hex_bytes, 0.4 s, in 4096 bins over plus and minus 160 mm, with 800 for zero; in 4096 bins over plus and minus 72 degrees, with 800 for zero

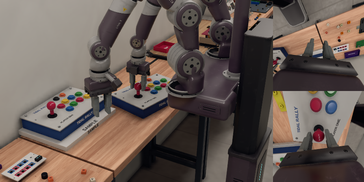R 1 785 1626, -1 100 0, 90 1 -44, 45. L -121 644 1149, 0 100 0, -87 0 -50, 32. Base. Camera 893, 0 44 90, 100 1 0

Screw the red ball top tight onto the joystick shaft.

8008037FC7F67F62CF865800800800800800800A9B800800800
